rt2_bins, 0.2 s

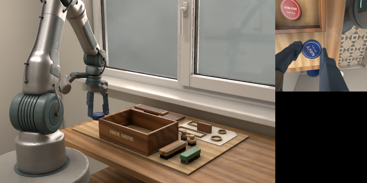R 413 217 101, -10 5 -99, -94 33 11, 56. Base. Camera -485 -916 578, 70 67 -26, 68 -73 -2

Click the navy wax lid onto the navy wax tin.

0 134 114 157 131 126 110 123 128 128 128
